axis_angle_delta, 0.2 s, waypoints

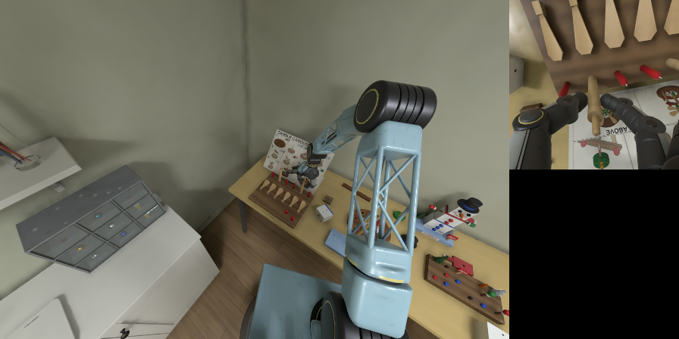R 731 92 918, 3 2 -100, 62 78 4, 16, tips 0 -21 176, 30 125 157, 0 19 178, -30 125 157. Base. Camera 17 224 1759, 66 17 -73, 25 -97 0

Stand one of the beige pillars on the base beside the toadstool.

gripper: 0.0; thumb: 0.0 0.4 0.0; index: 0.0 0.0 0.0; middle: 0.0 -0.6 -0.2; ring: 0.0 -0.1 0.1
base: 0.0 0.0 0.0
